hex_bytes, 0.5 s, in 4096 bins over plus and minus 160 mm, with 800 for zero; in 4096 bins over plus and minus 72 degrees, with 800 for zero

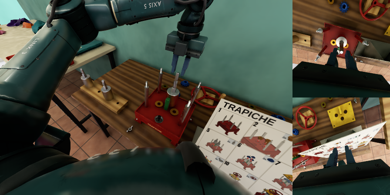R 425 188 94, 15 97 19, 77 0 -64, 24. L 122 229 349, 0 100 1, 84 0 -55, 26. Base. Head 19 47. Camera 533, 0 74 68, 100 0 0

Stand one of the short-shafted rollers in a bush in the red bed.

800800800800800800C9174F41D73C7FF8057189D4800800800800800
